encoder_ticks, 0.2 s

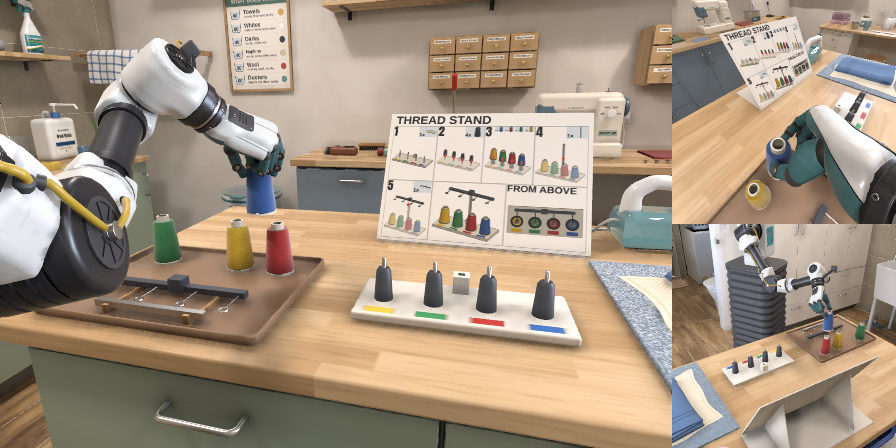R joints 37 13 78 -29 -83 101, 609 -451 195, 59 -9 -80, -14 -99 0, 21, tips 15 21 124, 15 70 125, 7 45 63, -10 41 57, -21 41 52. Torso joints 435. Base. Camera -147 -407 317, 94 -22 -28, -23 -97 -2
2469,2200,2931,1722,1099,3195,21,15,21,124,15,70,125,7,45,63,-10,41,57,-21,41,52,435,0,0,2048

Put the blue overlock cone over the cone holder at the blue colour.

2432,2264,2965,1749,1048,3244,6,16,35,121,17,56,122,7,45,62,-10,42,57,-21,42,51,436,0,0,2048
